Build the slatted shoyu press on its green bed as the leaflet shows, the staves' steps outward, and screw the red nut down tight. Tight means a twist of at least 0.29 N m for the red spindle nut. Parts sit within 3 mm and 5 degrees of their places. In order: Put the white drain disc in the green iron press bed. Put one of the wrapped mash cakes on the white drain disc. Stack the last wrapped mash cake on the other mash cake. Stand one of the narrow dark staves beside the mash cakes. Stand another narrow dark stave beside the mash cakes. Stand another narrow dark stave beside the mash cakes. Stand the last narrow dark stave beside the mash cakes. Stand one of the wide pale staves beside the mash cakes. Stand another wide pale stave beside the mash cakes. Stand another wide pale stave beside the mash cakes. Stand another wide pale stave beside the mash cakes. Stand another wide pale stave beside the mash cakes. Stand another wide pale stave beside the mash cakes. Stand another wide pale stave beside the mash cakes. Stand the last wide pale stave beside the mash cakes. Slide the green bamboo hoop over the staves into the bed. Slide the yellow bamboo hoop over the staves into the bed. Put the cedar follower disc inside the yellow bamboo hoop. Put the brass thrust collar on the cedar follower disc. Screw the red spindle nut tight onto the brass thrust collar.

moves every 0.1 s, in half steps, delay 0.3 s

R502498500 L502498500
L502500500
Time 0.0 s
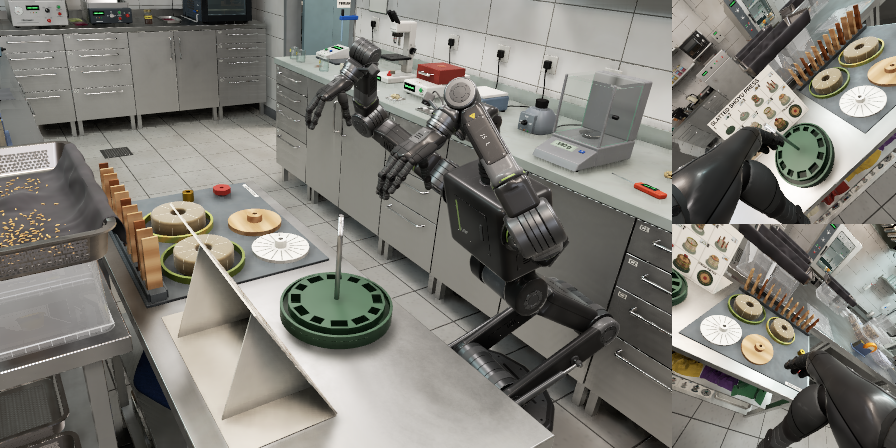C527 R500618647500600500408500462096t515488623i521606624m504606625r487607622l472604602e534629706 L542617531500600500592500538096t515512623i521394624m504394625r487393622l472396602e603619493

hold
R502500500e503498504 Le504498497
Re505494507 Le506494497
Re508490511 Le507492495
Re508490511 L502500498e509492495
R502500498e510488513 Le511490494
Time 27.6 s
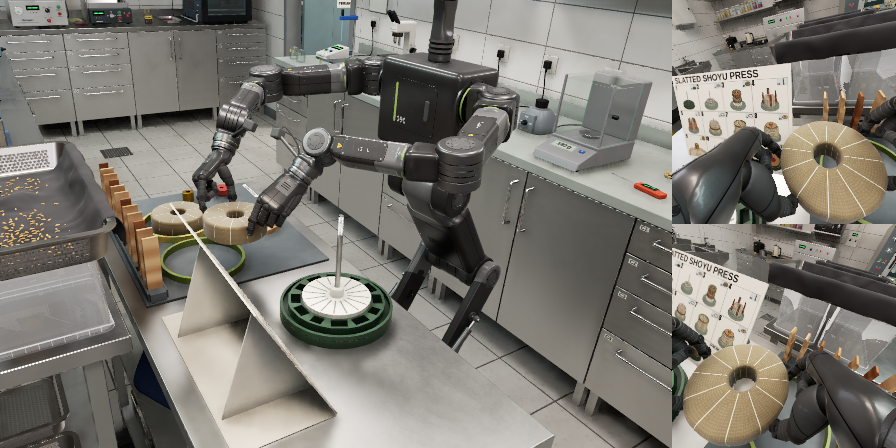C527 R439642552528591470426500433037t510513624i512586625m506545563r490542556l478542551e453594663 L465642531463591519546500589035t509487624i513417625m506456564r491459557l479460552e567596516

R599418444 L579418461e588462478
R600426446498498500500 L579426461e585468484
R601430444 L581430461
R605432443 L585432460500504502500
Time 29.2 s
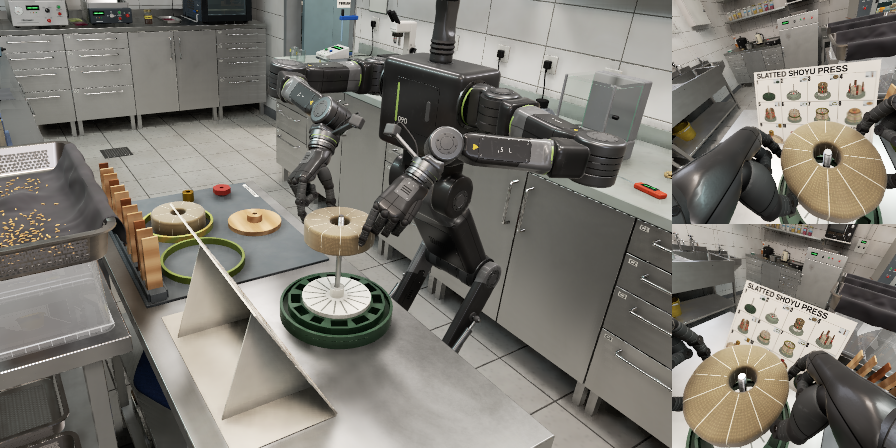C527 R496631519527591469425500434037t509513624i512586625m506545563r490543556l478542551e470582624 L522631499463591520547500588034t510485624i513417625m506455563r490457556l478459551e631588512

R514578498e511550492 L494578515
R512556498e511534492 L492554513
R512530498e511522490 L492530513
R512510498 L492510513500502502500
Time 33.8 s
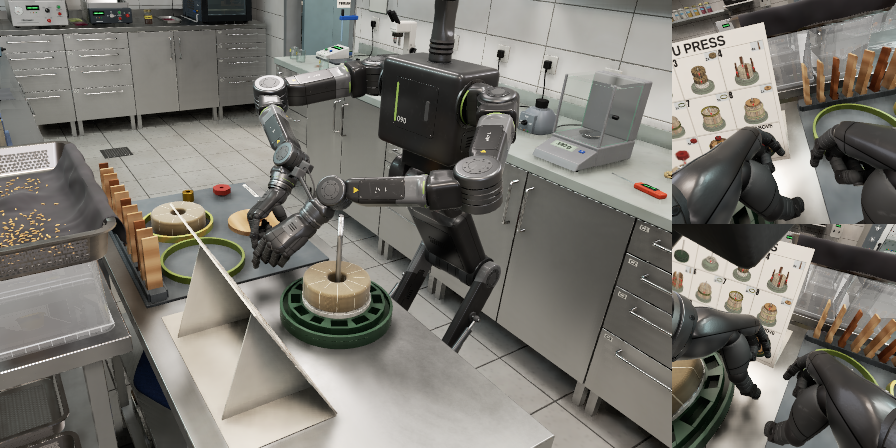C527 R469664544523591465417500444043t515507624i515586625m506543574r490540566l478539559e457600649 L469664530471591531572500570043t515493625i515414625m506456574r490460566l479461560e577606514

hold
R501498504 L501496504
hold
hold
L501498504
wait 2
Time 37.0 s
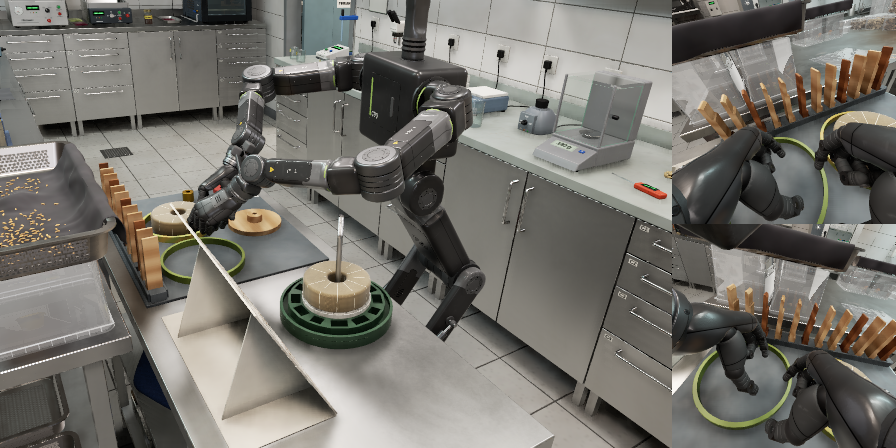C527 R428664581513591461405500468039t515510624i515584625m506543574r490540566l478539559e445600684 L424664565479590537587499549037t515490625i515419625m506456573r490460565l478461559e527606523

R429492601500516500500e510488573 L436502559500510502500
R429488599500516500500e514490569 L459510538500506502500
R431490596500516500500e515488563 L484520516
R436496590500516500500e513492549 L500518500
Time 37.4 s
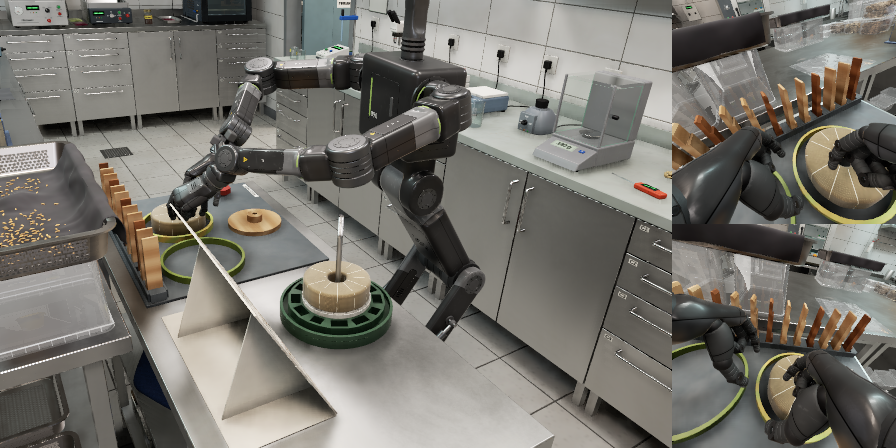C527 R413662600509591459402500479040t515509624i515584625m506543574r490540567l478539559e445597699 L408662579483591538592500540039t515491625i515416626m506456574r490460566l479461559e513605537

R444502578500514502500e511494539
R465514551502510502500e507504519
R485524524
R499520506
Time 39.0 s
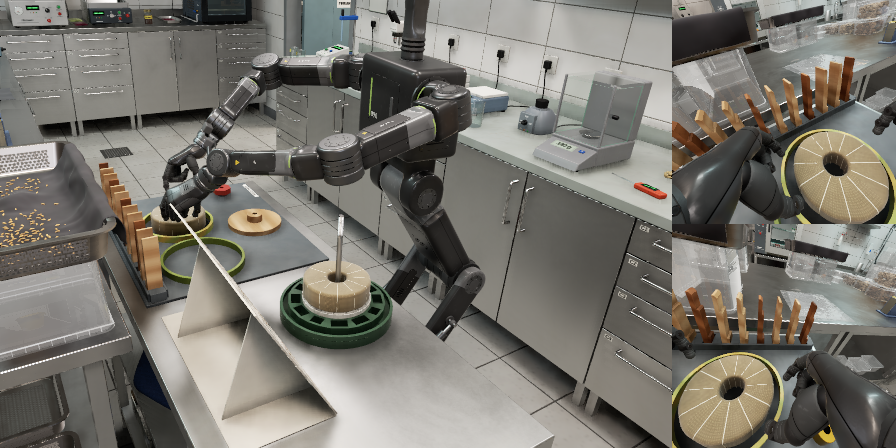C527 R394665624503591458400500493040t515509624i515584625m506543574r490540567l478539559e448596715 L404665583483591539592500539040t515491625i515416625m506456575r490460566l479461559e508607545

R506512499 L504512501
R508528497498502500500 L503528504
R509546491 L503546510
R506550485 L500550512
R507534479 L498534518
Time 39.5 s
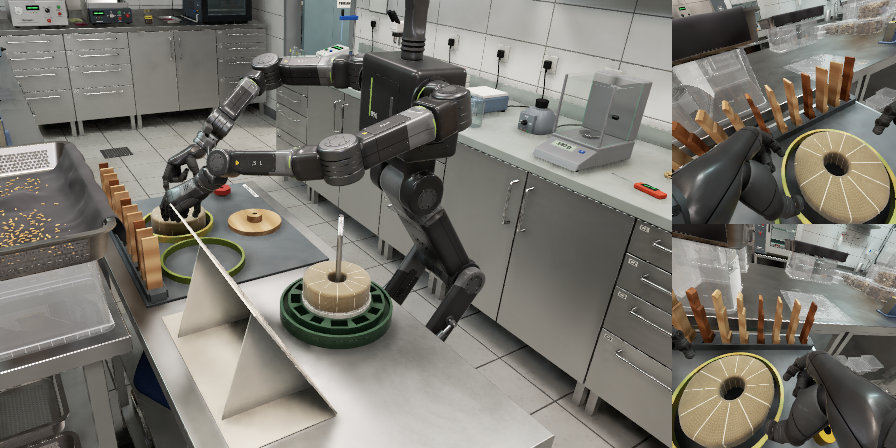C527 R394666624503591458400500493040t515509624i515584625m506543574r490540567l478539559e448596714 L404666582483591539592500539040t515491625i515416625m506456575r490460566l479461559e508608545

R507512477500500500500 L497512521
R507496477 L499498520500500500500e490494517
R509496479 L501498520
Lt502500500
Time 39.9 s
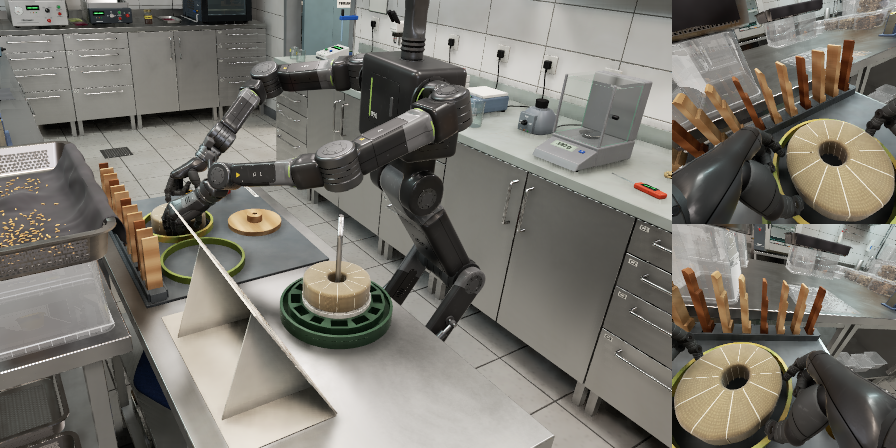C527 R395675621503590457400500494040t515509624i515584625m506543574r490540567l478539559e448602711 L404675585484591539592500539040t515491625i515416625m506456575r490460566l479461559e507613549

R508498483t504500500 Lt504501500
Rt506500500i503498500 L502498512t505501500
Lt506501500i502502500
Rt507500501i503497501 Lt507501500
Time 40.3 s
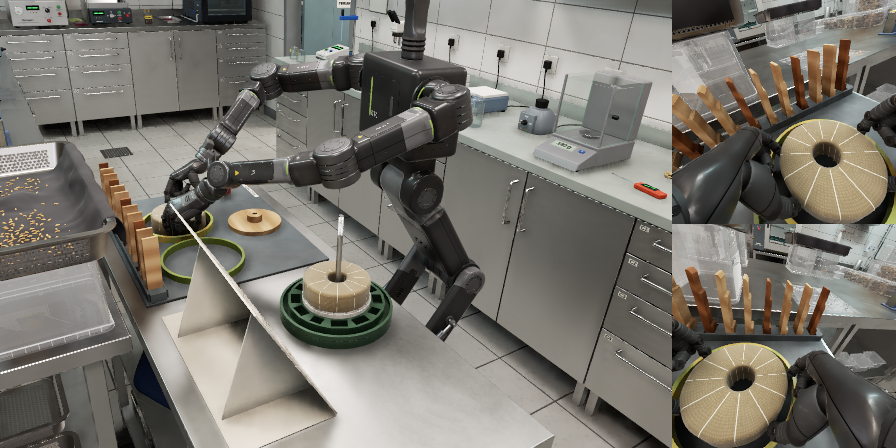C527 R396675620502591458400500495040t511509624i513586625m506543574r490540567l478539559e448603709 L403675587484591538592500539040t511490624i514414625m506456575r490460566l479461559e506612551

Rt508500501i504497501
Lt508501500i503502500
Rt509501501i504497501 Li503503501
Rt505505500i502499500 Lt504495501i501501501
Rt503511500i501500500 Lt503489501
Rt503511500 Lt503496501i501505500m500500499
Rt504501500i502494500r500500499 Lt504494500i502511500m500500497r500500498l500500498
R504488487t504504500i502488500m500500497r500500497l501500498 L500490512t504491499i503516499r500500497l500500497
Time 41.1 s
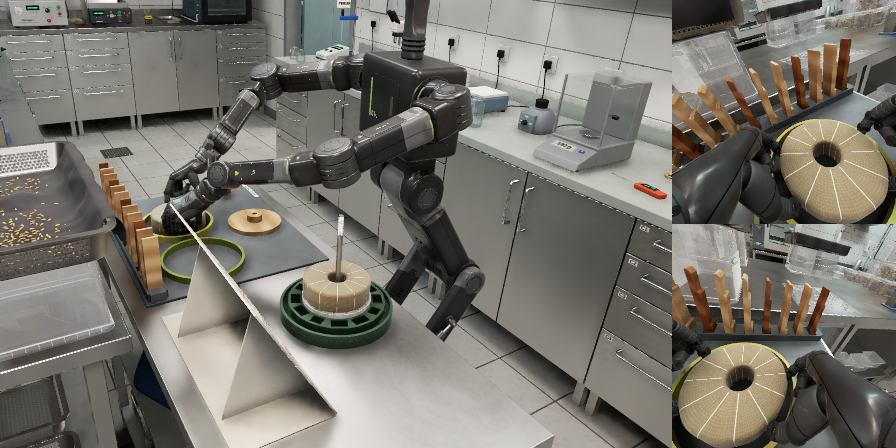C527 R396675620502591458400500495040t512510624i514586625m506543574r490540567l478539559e448603709 L403675587484591538592500539039t512489624i514414625m506456575r490460566l479461559e506612551

R506472487t505508500i503484500e495482497 L502474512m500500497r500500497
R512442486m500500497r500500497l501501497e494464503 L508444511m500500497r500500497l501499497
R522406485498496500500m500500497r500500497 L519406509502500502500m500500497r500500497
R540388480498492500500m500500497r500500497l500500498 L541386506502496502500
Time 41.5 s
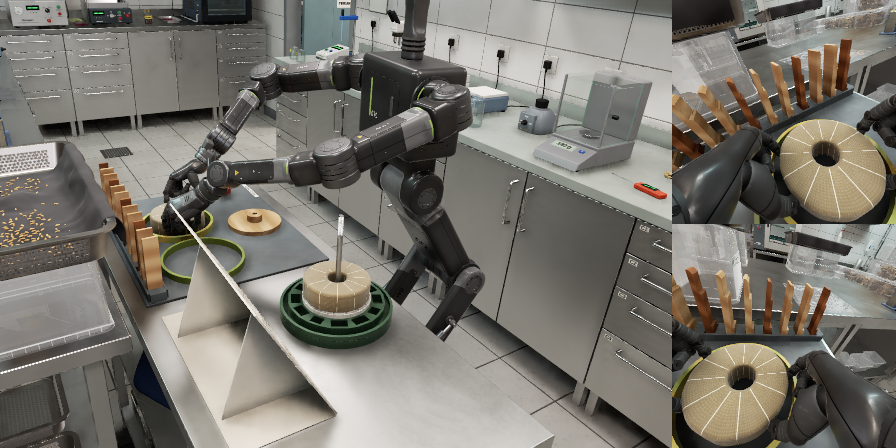C527 R396675619503591458400500495038t510512624i513587625m506543572r490540565l479539558e448603709 L403675587484591538592500540037t511487624i513415625m506456572r490460564l479461557e506612551

R559388474498486500500m500500497r500500497l500500498 L565386501502492502500i503513500m500500497r500500497l500500498e529444435
R571394470498484500500 L578396497502490502500e535444435
R574396468498484500500m500500497r500501497l500501498 L584398496502490502500m500500497r500499497l500500498
R576398467498484500500 L584398496502490502500
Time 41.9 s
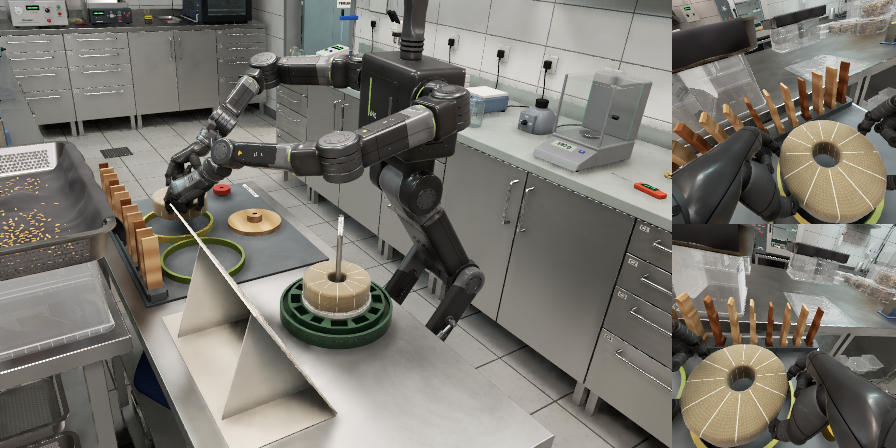C527 R400659618503591458400500493037t510512624i513586625m506543569r490540561l479540555e448595712 L408659586483591537591500542037t510488624i513415625m506456568r490460561l479460555e508605543

R576398467498482500500m500500497r500501497l500501498e502452502 L584396496502490502500m500500497l500499499e524476470
R578398467498482500500e502448498 L584398496502490500500m500499498r499499499l500499499e542450456
R578398467498482500500 L588400496502490500500e543438460
R578400467498482500500m500501499r500501499l500501499 L586400496502490502500e540436466
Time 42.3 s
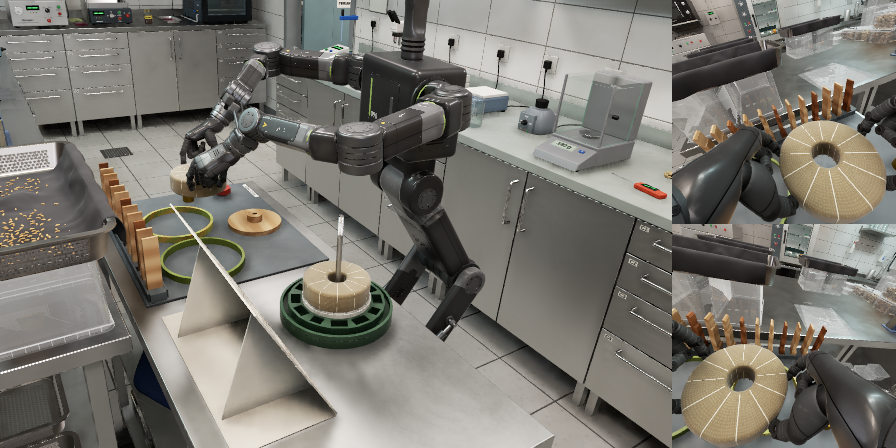C527 R413640614507591459401500484037t510512624i513586625m506543565r490541558l478541553e448586716 L424640583478591535586501551037t509487624i513415625m506456565r490459558l479460552e517595530

R577400469498482500500 L582402497502490500500m500499499r500499499l500499499e539450474
R569418472500486498500 L570418498502494500500e532456481
R551434477500488500500m500501499r499502499 L551434503502496500500
R534460483 L529460506
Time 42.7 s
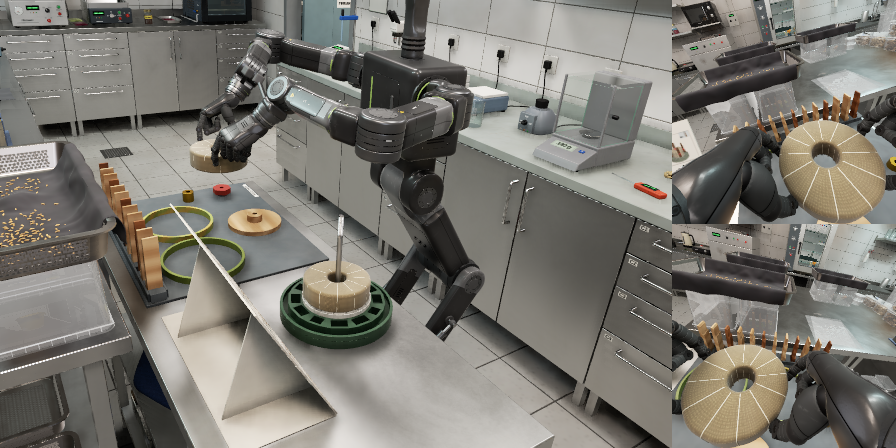C527 R426621610510591459403500474038t510512624i512586625m506544564r490542556l478542551e449576716 L441621580475591533581501559037t509487624i512415625m506455563r490458557l478459552e526585522

L512480511
hold
hold
L502492512 B500501503
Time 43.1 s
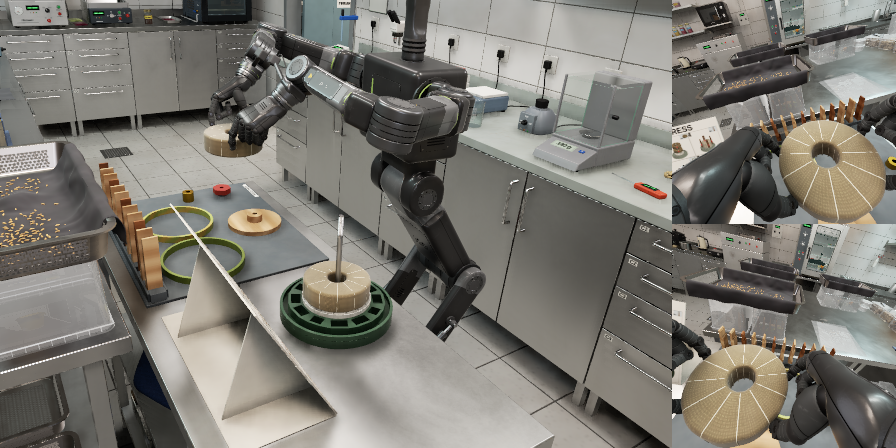C527 R434611608513591461405500470038t510512624i512586625m506545563r490543556l478542551e450571714 L450612579474591533578500562038t509487624i512415625m506454562r490458556l478458551e532579519

B501503512
R513492490 B502507525
R512492486498496500500 B502512538
R512494484 B503516550
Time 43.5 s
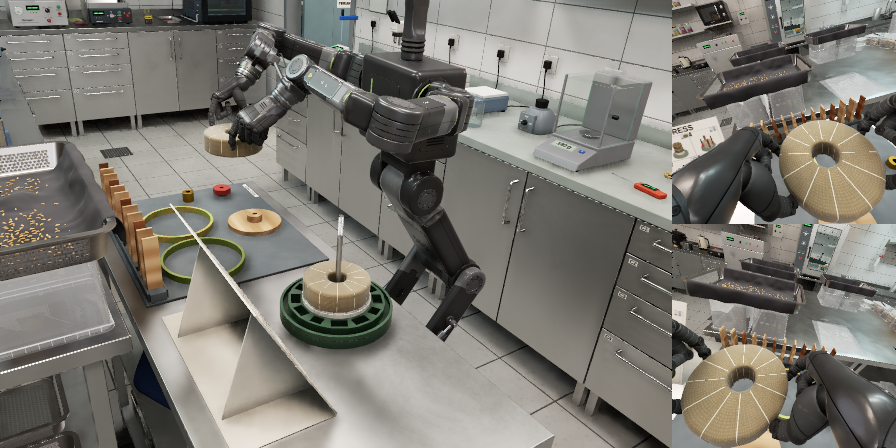C527 R434611607513591461405500469038t510512624i512586625m506545562r490543556l478542551e450570714 L450612578474591532578499563038t509487624i512415625m506454562r490458556l478458551e532578518

B504519560
B504521569
B503523574
B504524578
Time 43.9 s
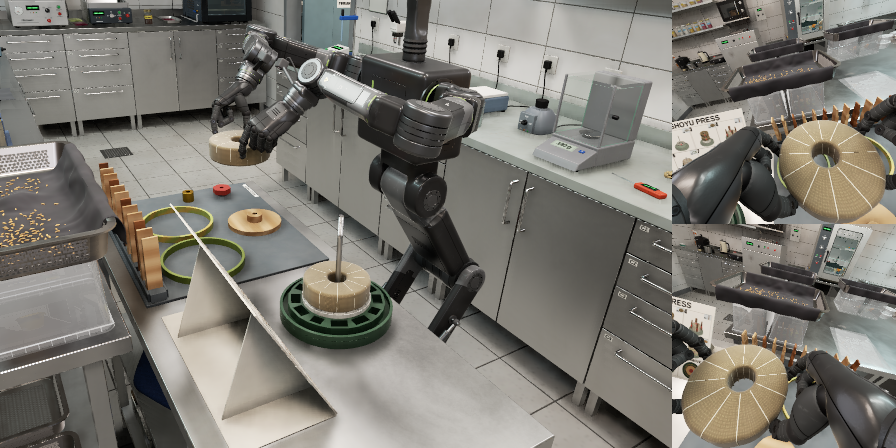C527 R440611588518591462409501458038t510512624i512586625m506545562r490543556l478542551e444570699 L459611562471591529570500572038t509487624i512415625m506454562r490458556l478458551e546578513

B504525581
B504525580
B503523575
B503521569
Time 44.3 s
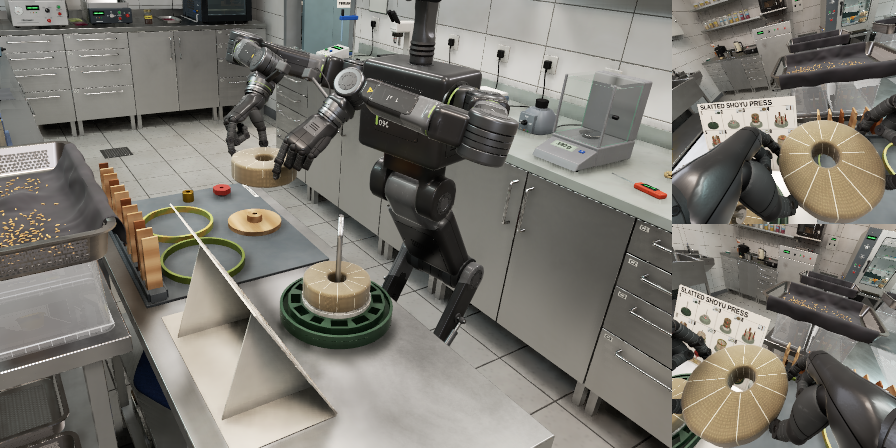C527 R457611556526591467420501439038t510512624i512586625m506545562r490543556l478542551e437571667 L481611534465591522553499585038t509487624i512415625m506454562r490458556l478458551e575578505

B503519561
B503516552
B503512540
B502508528
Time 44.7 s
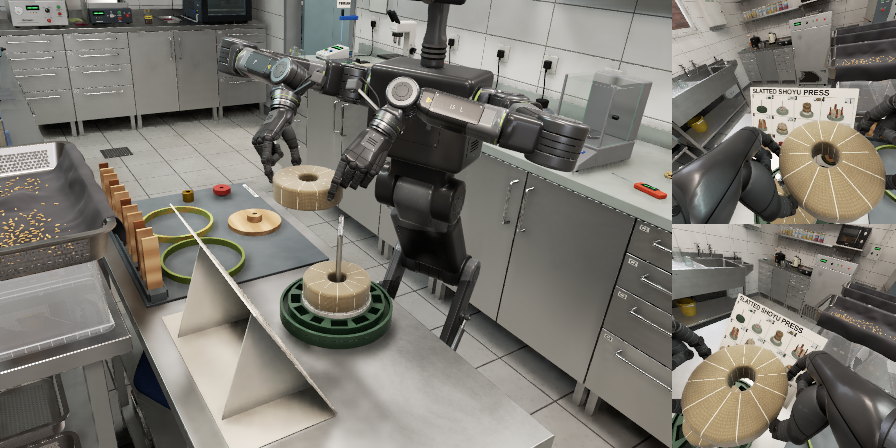C527 R480611529532591474435501424038t510513624i512586625m506545562r490543556l478542551e437571632 L509612512461591515534499594038t509487624i512415625m506454562r490458556l478458551e607578504

B501504514
hold
hold
hold
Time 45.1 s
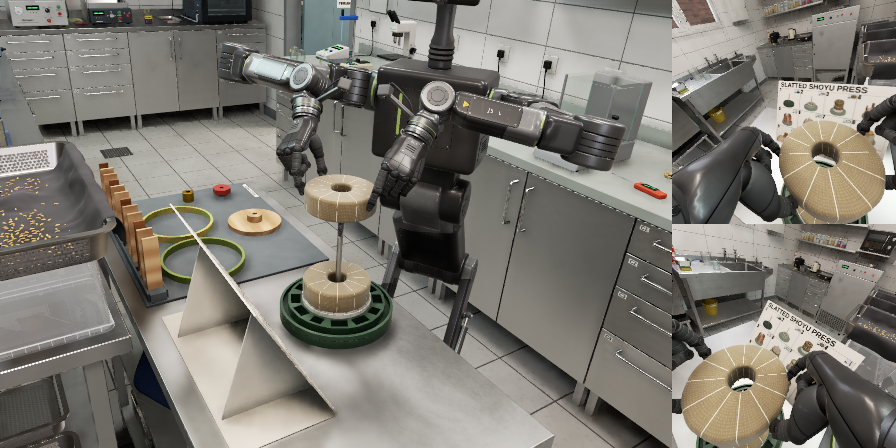C527 R494611517534591477443501418038t510513624i512586625m506545562r490543556l478542551e440570612 L524611504460591510524499597038t509487624i512415625m506454562r490458556l478458551e625578506

hold
hold
R519502493 L499502504
R521516489498496498500 L500516500498502502500
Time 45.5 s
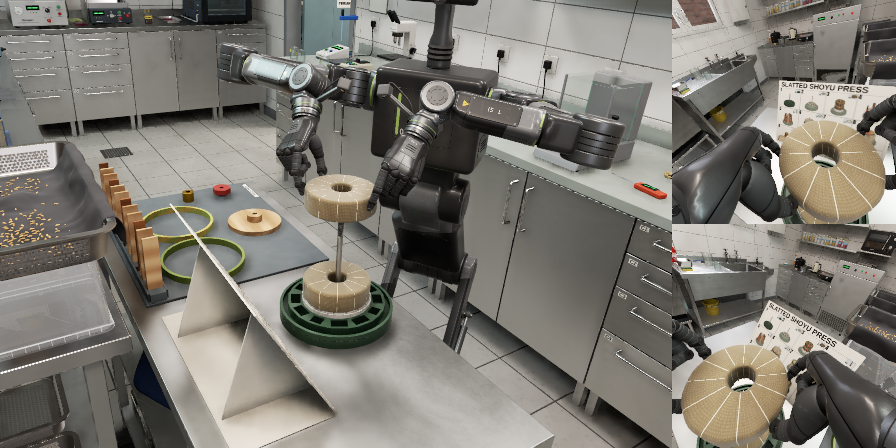C527 R493611518535591477444500417038t510512624i512586625m506545562r490543556l478542551e441571611 L523611504460591510524500597038t509487624i512415625m506454562r490458556l478458551e626578507

R519540491 L498540502
R514562496 L495562507
R512578500 L493576509
R512580500e498538488 L493578509e496542499
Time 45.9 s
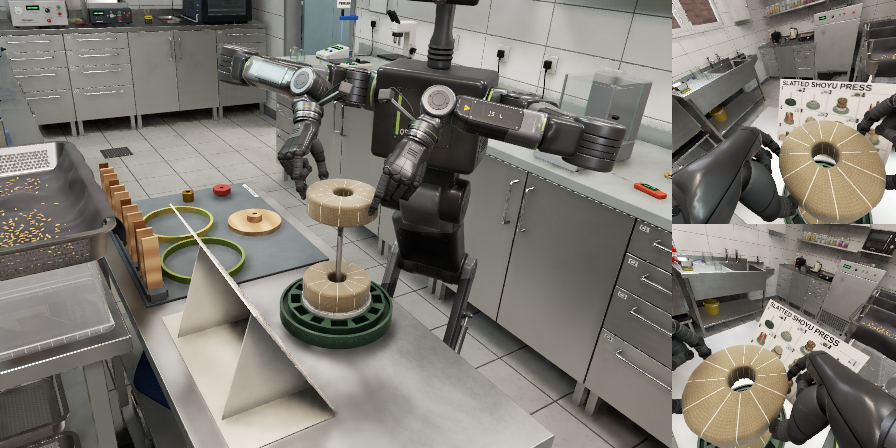C527 R494614516535591477444501417038t510513624i512586625m506545562r490543556l478542551e441571610 L524614503460591509523500597038t509487624i512415625m506454562r490458556l478458551e626579507

R514580500e501538490 L493580509e496544501
R514578500e500540488 L493580509e496544501
R514580500e500544486 L493580511e494548503
R514574500 L493572511e492540503
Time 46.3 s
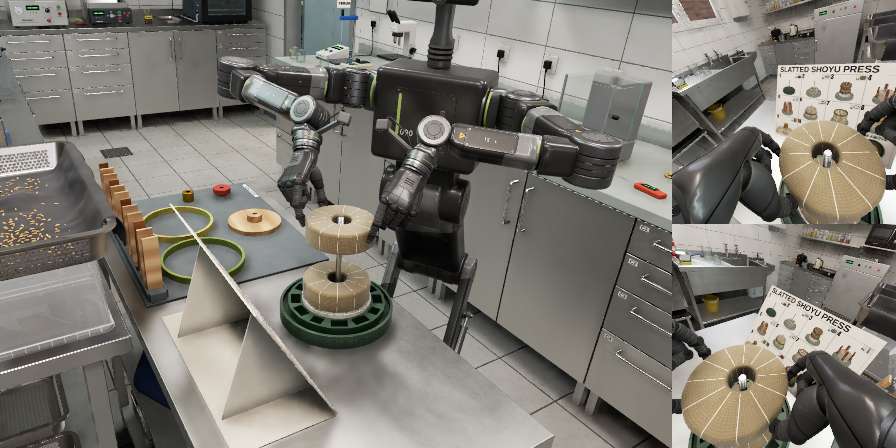C527 R494630516535591477444501417038t510513624i512586625m506545562r490543556l478542551e440579608 L524630503460591509523500597037t509487624i512415625m506454562r490458556l478458551e627588506

R514558500 L493556509
R514538500 L493536509
R514514498 L493514509
hold
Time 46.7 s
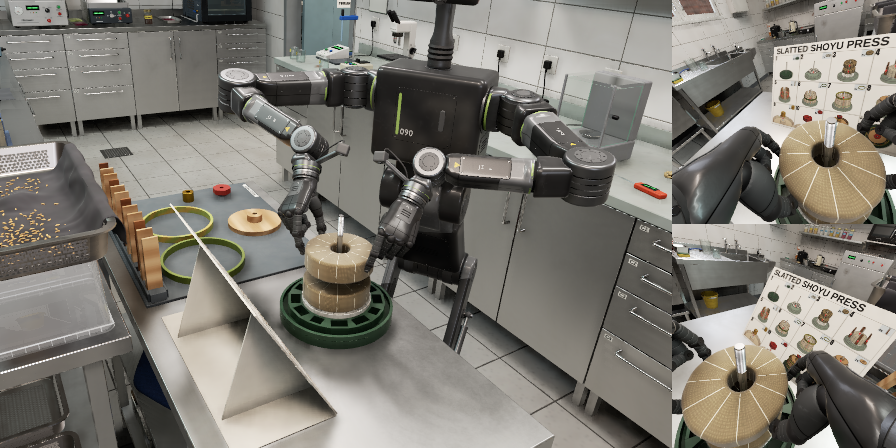C527 R494646516535591477444501417038t510513624i512586625m506545562r490543556l478542551e440587607 L524647503460591509523500597037t509487624i512415625m506454562r490458556l478458551e627596507

R514494498
hold
hold
hold
R512494502 L490494514
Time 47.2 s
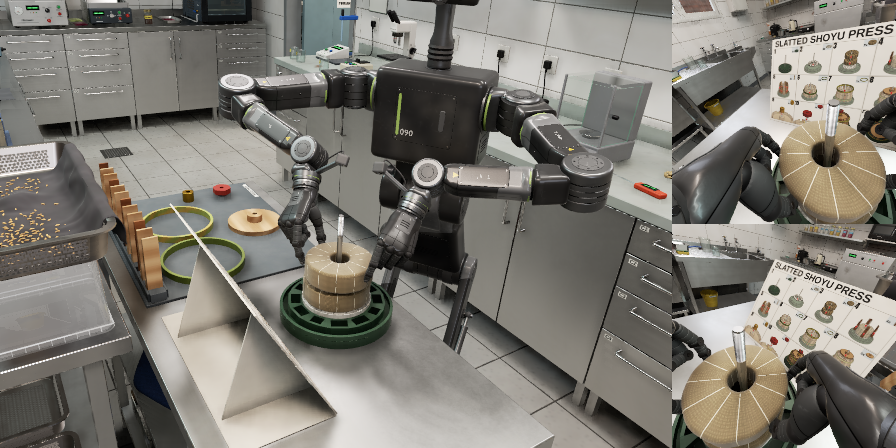C527 R494651516535591477444501417038t510513624i512586625m506545562r490543556l478542551e440591606 L524651503460591509523500597037t509487624i512415625m506454562r490458556l478458551e627600507

R511494507 L488494518
R511498507 L490496517502504502500
R512500502 L492498513
R512504500 L491502509
R514504498 L491504509
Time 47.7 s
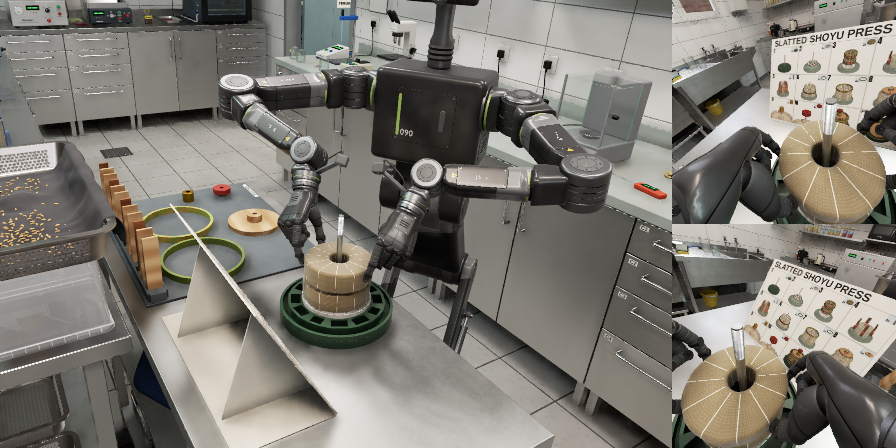C527 R494651517535591477444500417038t510513624i512586625m506545562r490543556l478542551e440591607 L524651504460591509523500597037t509487624i512415625m506454562r490458556l478458551e626600507

R514502498498496498500
L493498509
hold
hold
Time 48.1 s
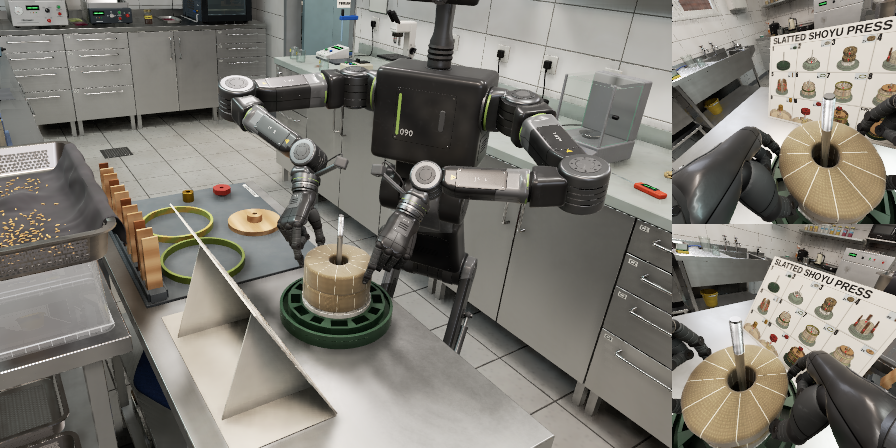C527 R494653517535591477444500417038t510513624i512586625m506545562r490543556l478542551e440592607 L524653504460591510523499597037t509487624i512415625m506454562r490458556l478458551e626601507

R501498504t505507499i503488500m500500501r500499501l501499501 L506498503500502502500t506492500i503512500m500501501l500500501
R489494510t505502500i503493501m500499505r500498504l500500502 L520498497t506498500i503507500m500501505r500502502
R476482515t504496500i502499500m500498510r500498507l501497505 L529498492t504504500i502501500m500500507r500502507l501502504
R472466518t502492500i501505500m500500508r500498508l501498504 L533496489t502508500i501496500m500501510r500501506l501503507
R478460515m500500506l500499503e493472523 L525496492i500494500r500500504
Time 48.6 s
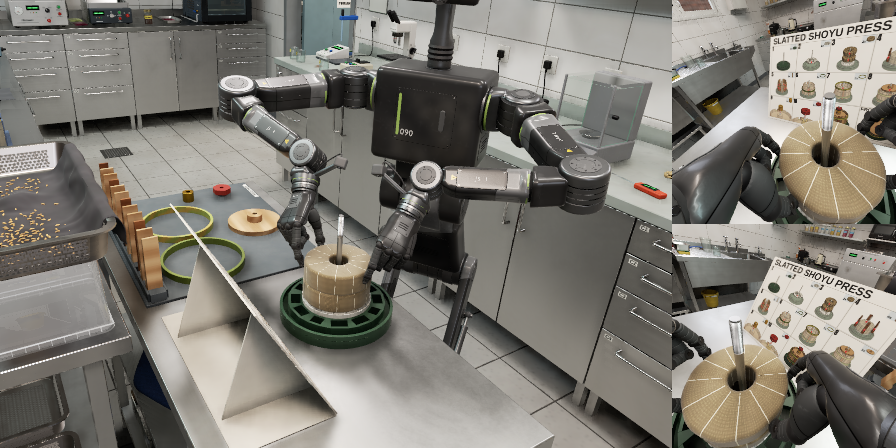C527 R494653517535591477445500417038t511513624i513585625m506545563r490543556l478542551e440592608 L524653504460591510523500597037t511487624i513415625m506455563r490458556l478458551e627601507

R491464507t500497500m500500503l500500502 Lr500500502e510492501
R500478502r500500502 Lr500500502l500500502
Rl500500502 Lr500500502
Lr500500502
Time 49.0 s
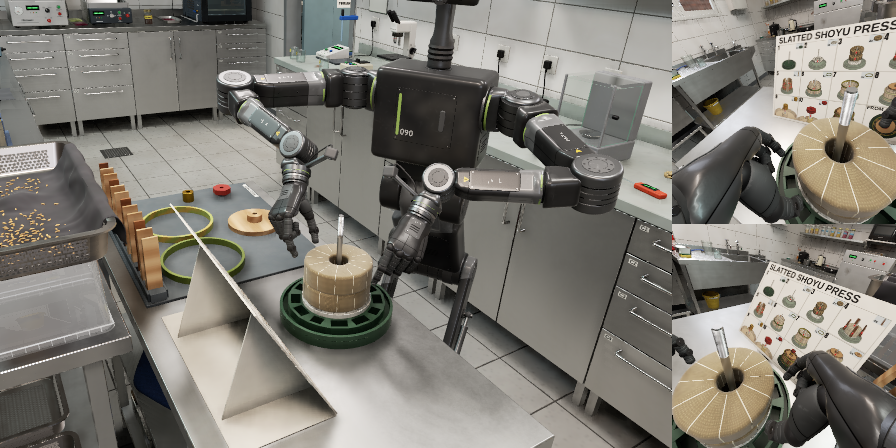C527 R489649520536590477445500416041t515509624i515585625m506544572r490540564l479540556e438589614 L529653502460591510524500597040t515491624i515416625m506456572r490460562l479461557e633601508

Rl501500501
Rl501500501
hold
Rl500499501
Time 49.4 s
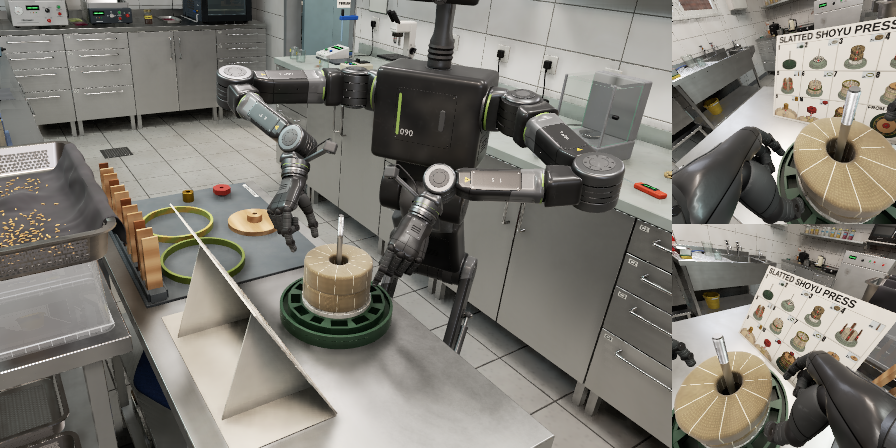C527 R488645520536590477445500416043t515507624i515586625m506544574r490540566l478540558e438587614 L530653502460591510524499597043t515493624i515414625m506456574r490460565l478461559e633600508

R500496502
hold
hold
R500498502
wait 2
Rt500499500i500501500m500500501
Rt500495501i502506501m499501512
Rt500489501i505511501m499510532
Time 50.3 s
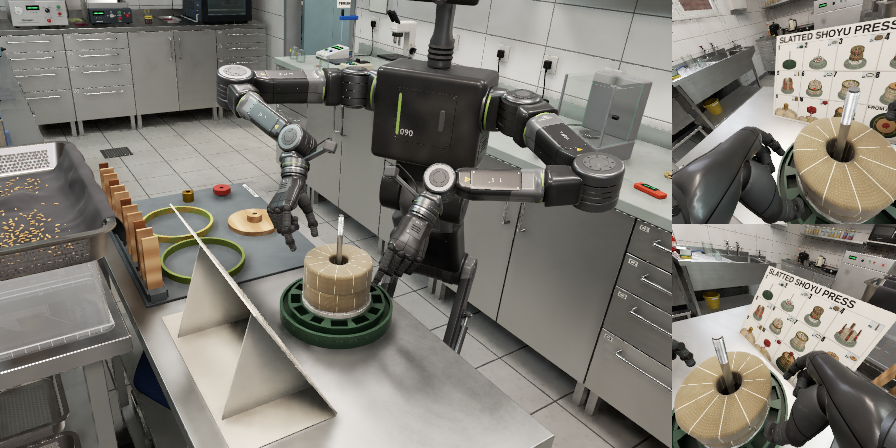C527 R488645520536590477445500416043t515507624i515586625m506544574r490540566l478539560e438586614 L530653502460591510524500597043t515493624i515414625m506456574r490460566l478461559e633600508

Rt500485499i506516499m499539546
Rt500486498i506510499m501559536
Ri504507498m501543516
Rm501525501
Rm500510499
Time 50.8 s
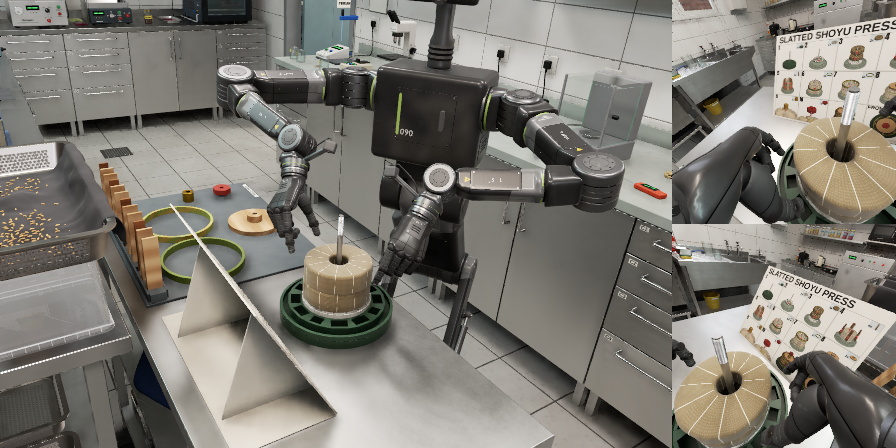C527 R488645520536590477445500416066t515496625i520599626m505556610r490540566l478539560e438586614 L530653502460591510524500597043t515493624i515414625m506456574r490460566l478461559e633600508

hold
R494496503502498502500t500505501i500495500m500492500 L510492499500504502500
R478494505503492506500t500511501i500490500m500488500 L524484495501508504500
R451490509506482511500t500514501i500491500m500488500 L546468486503516508500
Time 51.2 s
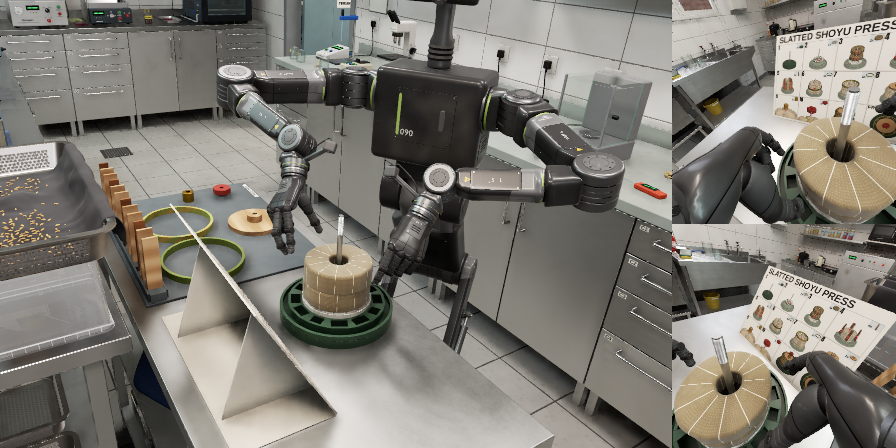C527 R488645520536590477445500416096t515488623i523603625m506604625r490540566l478539560e438586614 L530653502460591510524500597043t515493624i515414625m506456574r490460566l478461559e633600508

R421486515509472521500t500513500i500495498m500488500 L575452475504524512500
R400482518510466527500t500512500i500493499m500488500 L595438469506532513500
R394482521510462529500t500513500i500489500m500488500 L603434468508534515500
R394482521508462529500t500513500i500488500m500488500 L598434466508534515500
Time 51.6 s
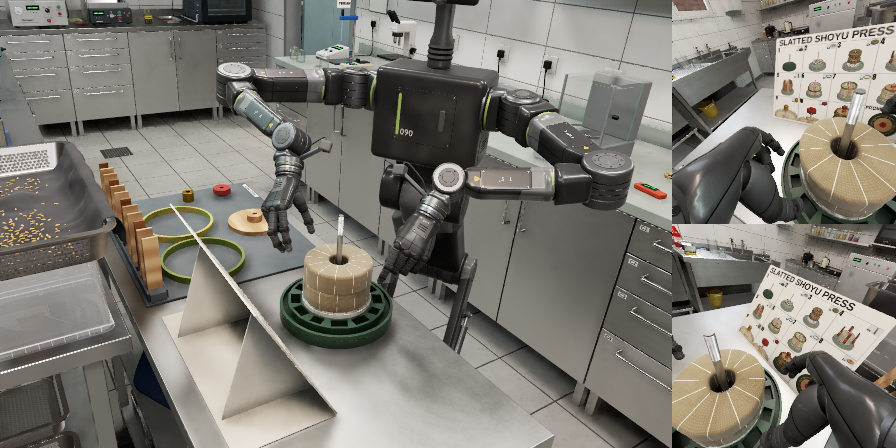C527 R483645521534592481450500413080t515498624i523593626m506594625r490540566l478539560e437585617 L534650501458590514529499596043t515493624i515414625m506456574r490460566l478461559e640598510

R398484520506462529500t500511500i500488500m500488500 L592438465508532515500
R402486520504464528500t500509500i500488500m500488500 L586440466508530513500
R398486520502462530500t500509500i500488500m500495500e499494524 L590438467510532513500e548506544
R386484524501458534500t500508500i500495500m500495500 L600434466512536513500e535512534
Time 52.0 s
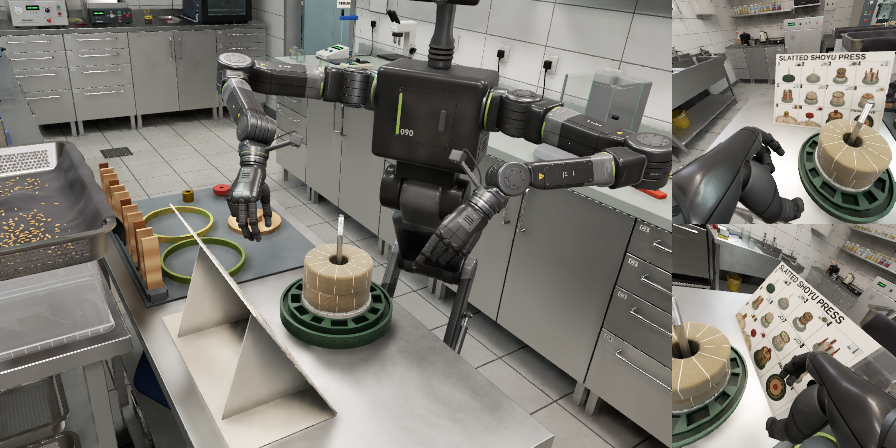C527 R462642524519598493473499404051t515514624i523582626m506578625r490540566l478539560e436580625 L553638495454585527550499587043t515493624i515414625m506456574r490460566l478461559e664590521

R379482527497456537500t500503500i500495500 L606430465514540514500
R377482529495456535500t500499500i500499500m500499500 L602428466514538512500
R375484529493454535500t501504499i500496499m500498499r500500499l501500499 L581442475512532511500
R375484529491454536500t500502500i500499500m500499500r501500500l501500500 L554460484509524507500
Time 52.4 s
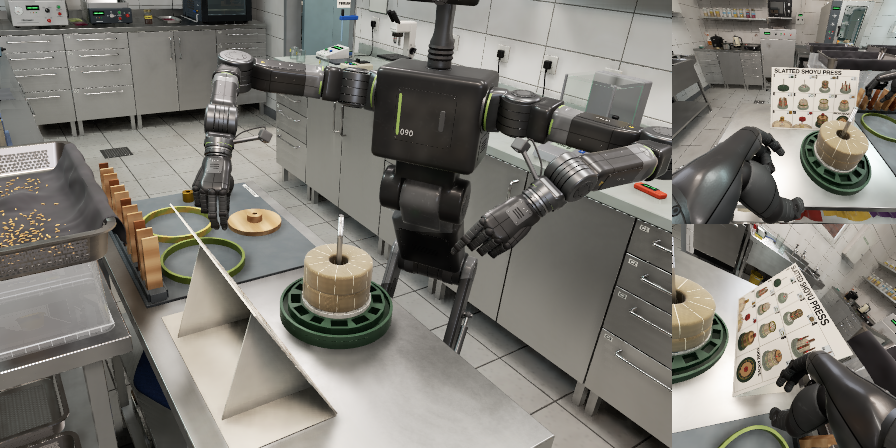C527 R440639528499600497500497400028t515526624i523568626m506568625r490540566l478539560e435580631 L572625489455579542567499574043t515493624i515414625m506456574r490460566l478461559e675590530

R379488531487456534500t500504499i500498499m500498499r500500499 L529480492506514503500
R383494530486458530500t500506498i500496499m500496499r500500498l500501498
R412506522489468524500t500499500i500501500m500501500r499500500l500501500 L502498502
R453520512494480513500r500500501l500500501
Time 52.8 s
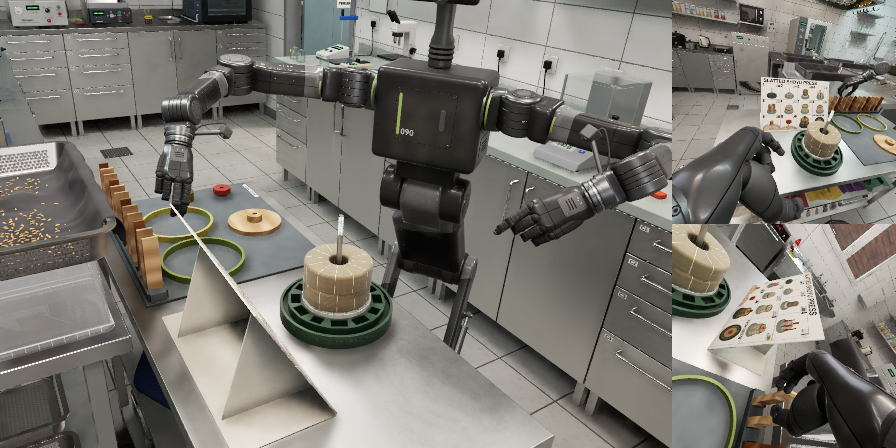C527 R414636533478597488531496405022t515528624i523565625m506565625r490540566l479539559e435583635 L589614484459571557581501558043t515493624i515414625m506456574r490460566l478461559e675590531

R484522504497492506500
R498512502t500499501
hold
hold
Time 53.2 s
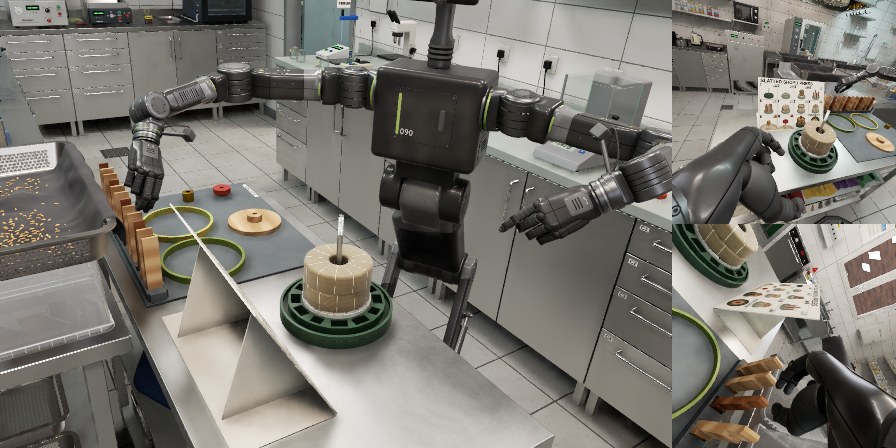C527 R395637536468591475552495415021t515529624i523565625m506565625r490540566l479539559e434588634 L590612483460571559583500556043t515493624i515414625m506456574r490460566l478461559e675590530

R500498502
hold
hold
L502498502
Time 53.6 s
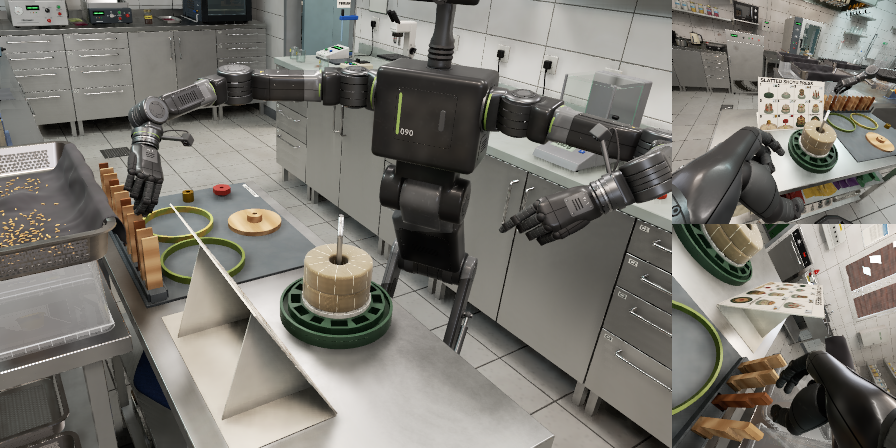C527 R395639536467591474553495415023t515528625i523566625m506566625r490540566l479539560e434589634 L590613483460571559583500556043t515493624i515414625m506456574r490460566l478461559e675590530

hold
R500502500e499494496
R498512500
R498524500
R500538502
R500538502
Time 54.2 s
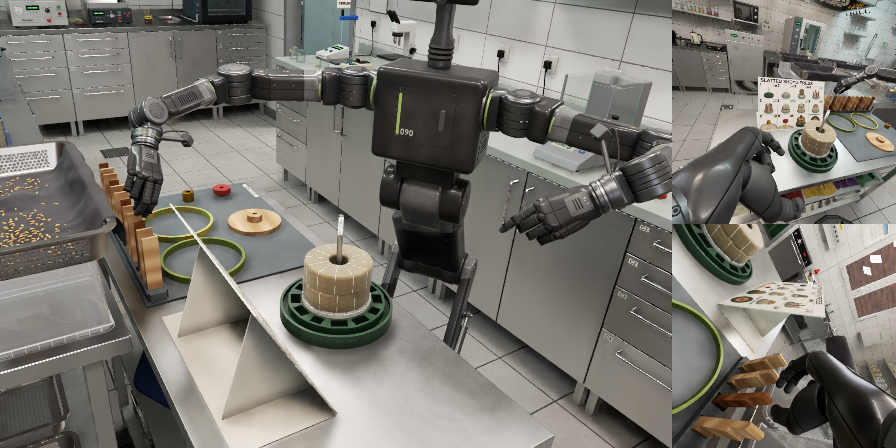C527 R395639536467591474553495415023t515528625i523566625m506566625r490540566l479539560e434589633 L590613483460570559583500556043t515493624i515414625m506456574r490460566l478461559e675590530

R500532502
R500520502
hold
hold
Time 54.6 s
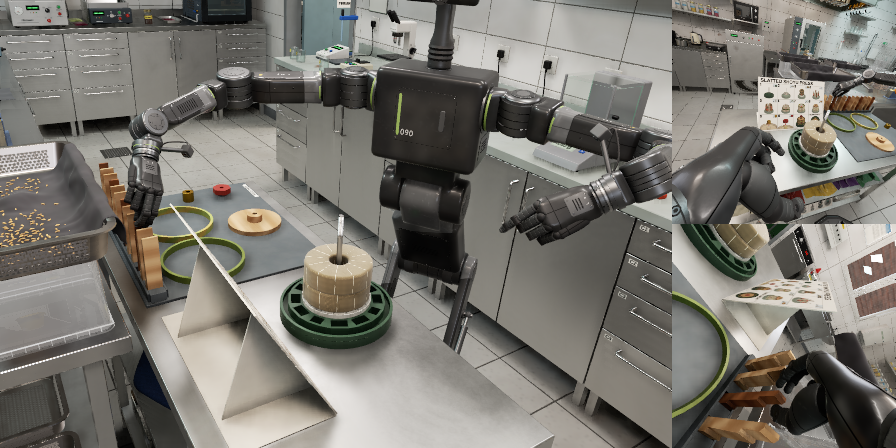C527 R394647536467591474553495415023t515528625i523566625m506566625r490540566l479539560e435591632 L590613483460571559583500556043t515493624i515414625m506456574r490460566l478461559e675590530

hold
R500496500t500504500i500498501m500498501
R500498498t500506500i500496501m500496501
Ri500495500m500495500
Rt500505500i500493500m500494500
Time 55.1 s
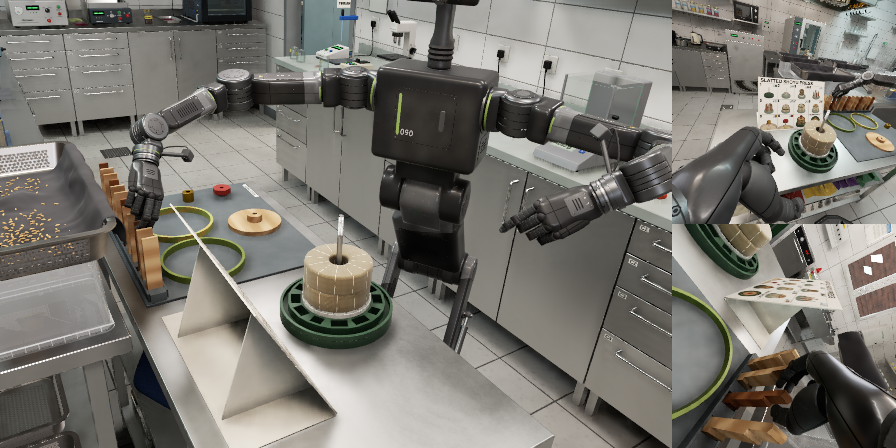C527 R394649536467591474553495415022t515529625i523566625m506566625r490540566l479539560e435592632 L591613483460571559583500556043t515493624i515414625m506456574r490460566l478461559e675590530

Rt500505500i500493500m500494500
Rt500505500i500494500m500495500
Rt500500499i500494499m500494499
Rt501506498i500496498m500497498
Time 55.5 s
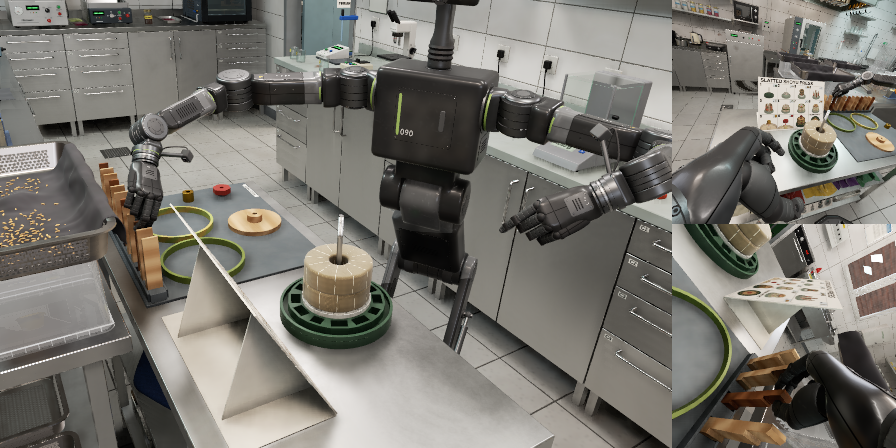C527 R394649535467591474553495415009t515535625i523559626m506559626r490540566l479539560e435592631 L590613483460571559583500556043t515493624i515414625m506456574r490460566l478461559e675590530

Rt502515495i499493497m500495497r500500497l500500498
Rt503524491i498492496m500493496l501500497
Rt502524490i497490496m499491495r500500497
R500494502t502522491i497489496m499490495r500500497l501501497
